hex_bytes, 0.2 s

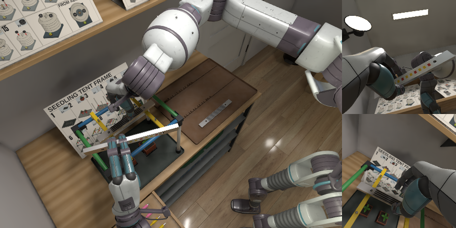R -170 619 444, -1 100 -4, -66 2 75, 40, tips 22 28 153, 34 88 154, 9 88 154. L -140 514 257, -28 -17 95, -5 99 16, 19, tips 21 -39 153, 33 -78 155, 9 -79 154. Base. Camera 1003, -1 82 57, 100 1 0

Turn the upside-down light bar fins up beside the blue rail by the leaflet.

7E97E57509A785386DA9580080080080080080080080080086B8838EB800800800F5A800800800800800800800800800800800800
